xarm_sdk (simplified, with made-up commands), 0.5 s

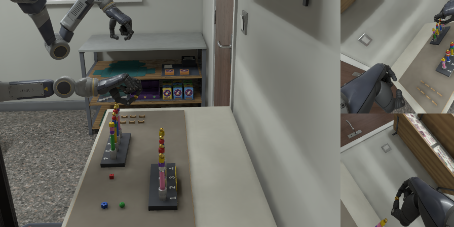R 517 -102 1020, 76 -7 -65, 63 34 70, 2, tips 18 34 106, 19 57 107, 6 45 62, -10 42 56, -22 42 50. L 420 323 1120, 0 0 -100, -93 37 0, 14, tips 17 -27 107, 17 -67 107, 7 -43 74, -10 -40 66, -22 -39 60. Base. Camera 631 -1270 1462, -1 92 -39, 100 0 -3
right.set_servo_cartesian([517.3, -102.1, 1019.6, 133.0, 17.6, 100.8])
right.set_gripper_position(20)
right.move_thumb(18.0, 34.0, 106.3)
right.move_index(18.6, 57.4, 107.5)
right.move_middle(6.0, 45.2, 62.4)
right.move_ring(-9.8, 42.0, 56.0)
right.move_little(-21.9, 41.8, 50.5)
left.set_servo_cartesian([420.1, 322.9, 1119.8, 179.8, -0.1, -111.6])
left.set_gripper_position(123)
left.move_thumb(17.4, -26.5, 106.6)
left.move_index(17.4, -67.5, 107.4)
left.move_middle(6.5, -43.3, 73.9)
left.move_ring(-9.7, -40.2, 65.6)
left.move_little(-21.5, -38.8, 59.7)
base.move(0.0, 0.0, 0.0)

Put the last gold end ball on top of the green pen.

right.set_servo_cartesian([483.5, -105.1, 981.6, 153.9, 11.4, 103.0])
right.set_gripper_position(0)
right.move_thumb(18.5, 38.4, 104.1)
right.move_index(19.4, 53.5, 105.7)
right.move_middle(6.1, 44.8, 62.6)
right.move_ring(-9.9, 41.8, 56.3)
right.move_little(-21.5, 41.8, 50.3)
left.set_servo_cartesian([420.2, 322.7, 1119.9, 179.8, 0.0, -111.6])
left.set_gripper_position(127)
left.move_thumb(17.4, -26.6, 106.6)
left.move_middle(6.5, -43.3, 74.0)
left.move_ring(-9.7, -40.2, 65.7)
left.move_little(-21.4, -38.8, 59.7)
base.move(-0.1, 0.2, 0.0)
